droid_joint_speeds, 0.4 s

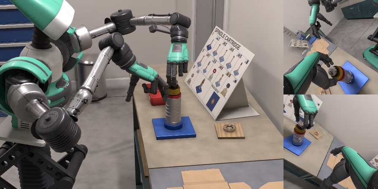R joints 89 56 -52 129 -106 97 -127, 436 -142 239, 0 0 -100, 98 20 0, 96, tips 15 -12 123, 24 105 124, 6 106 125, -10 40 66, -21 39 59. L joints 110 43 -88 86 126 -76 -50, 510 89 207, 1 0 -100, 7 100 0, 42, tips 15 -18 124, 24 -75 125, 6 -75 125, -10 -40 66, -21 -39 60. Torso joints 230. Camera 600 -1528 875, -12 91 -41, 99 12 -2

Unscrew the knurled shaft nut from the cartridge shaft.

[0.00, -0.01, 0.00, 0.00, 0.00, 0.00, 0.00, 0.00, 0.000, 0.000, 0.000, 0.000, 0.000, 0.000, 0.000, 0.000, 0.000, 0.000, 0.000, 0.000, 0.000, 0.000, 0.000, 0.00, 0.00, 0.00, 0.00, 0.00, 0.00, 0.00, 0.89, 0.000, -0.038, 0.002, 0.000, 0.031, 0.001, 0.000, 0.037, 0.000, 0.000, 0.000, 0.000, 0.000, 0.000, 0.000, 0.000]
